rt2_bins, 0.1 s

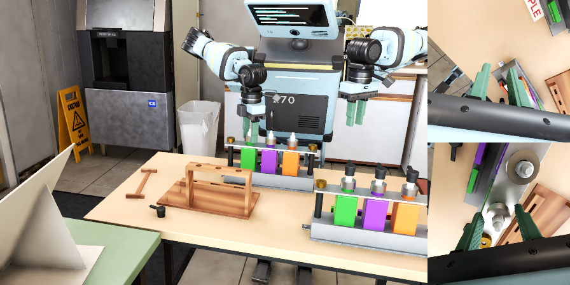R 535 -120 164, 0 0 -100, 80 59 0, 49. L 559 200 251, 0 0 -100, 68 -73 0, 27. Base. Camera 1718 81 576, -91 -25 -34, -27 96 0

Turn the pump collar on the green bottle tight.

0 128 128 128 127 130 169 142 128 128 128 128 128 128 193 128 128 128
